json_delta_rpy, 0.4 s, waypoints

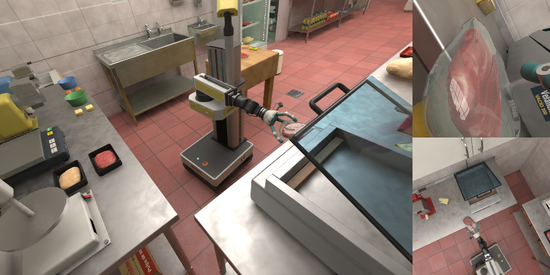R 102 698 25, -3 98 -17, 86 11 49, 137, tips 0 -88 144, 47 27 146, -75 44 144. Camera 918 1008 704, -47 -59 -66, -71 70 -11

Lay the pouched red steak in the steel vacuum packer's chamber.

{"arm": {"position": {"x": -3.5, "y": 10.6, "z": -9.7}, "rotation": {"roll": -2.2, "pitch": 0.2, "yaw": 0.0}, "thumb": {"thumb_x": 0.0, "thumb_y": 0.1, "thumb_z": 0.1}, "index": {"index_x": -0.6, "index_y": 0.2, "index_z": -0.2}, "middle": {"middle_x": 0.0, "middle_y": -0.1, "middle_z": 0.1}}}
